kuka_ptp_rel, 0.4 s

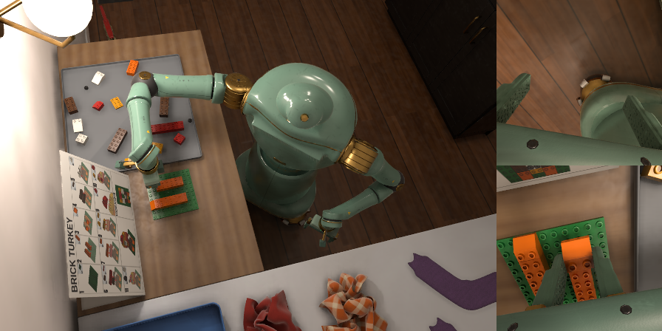R joints 124 61 -88 102 -125 124 42, 556 -330 863, -1 1 -100, -69 -73 0, 30. L joints -13 38 -12 129 53 -101 62, 286 292 495, 1 0 -100, -1 -100 0, 110. Torso joints 106. Base. Camera 907 90 2122, -41 -12 -90, -48 87 11

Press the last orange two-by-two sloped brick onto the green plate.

R: PTP_REL {A1 -0.50, A2 -1.02, A3 -0.15, A4 -1.70, A5 -0.13, A6 -0.63, A7 -0.10}
R: GRIP(0.3)
